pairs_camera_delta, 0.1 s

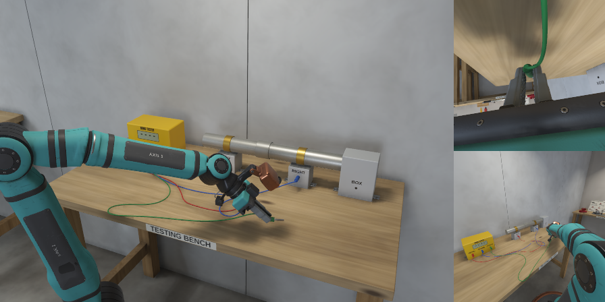R 124 205 1226, 72 67 19, 14 -41 90, 13. Camera 761, -1 -91 -42

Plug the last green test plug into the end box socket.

position x=+29 y=-38 z=-6 rotation rx=+0.2 ry=-10.6 rz=-5.1 grip=-12
